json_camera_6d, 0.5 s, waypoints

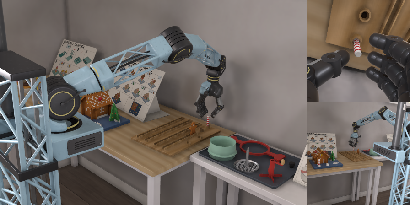R 287 52 2157, -7 92 39, -87 -25 43, 27, tips 0 -26 176, 30 24 178, 0 24 178, -30 24 178. Camera 908, 1 -94 -35
{"arm": {"position": [0.287, 0.052, 2.157], "rotation": [-0.489, 0.307, -0.816, -0.869, -0.250, 0.426], "gripper": 0.027, "thumb": [0.000, -0.026, 0.176], "index": [0.030, 0.024, 0.178], "middle": [0.000, 0.024, 0.178], "ring": [-0.030, 0.024, 0.178]}}

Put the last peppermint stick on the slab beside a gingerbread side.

{"arm": {"position": [0.286, 0.072, 2.165], "rotation": [-0.499, 0.304, -0.812, -0.863, -0.261, 0.432], "gripper": 0.028, "thumb": [0.000, -0.026, 0.176], "index": [0.030, 0.023, 0.178], "middle": [0.000, 0.024, 0.178], "ring": [-0.030, 0.024, 0.178]}}
